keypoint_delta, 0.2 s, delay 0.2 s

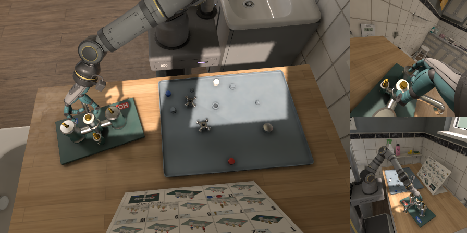R -304 625 294, 12 93 -35, -94 0 -33, 40, tips 14 6 100, 14 77 102, 4 40 82. Base. Camera 1600, -3 91 41, 100 3 0

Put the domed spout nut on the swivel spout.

R500500500539500513462500487t499483503i505512501m501550523 B500500500
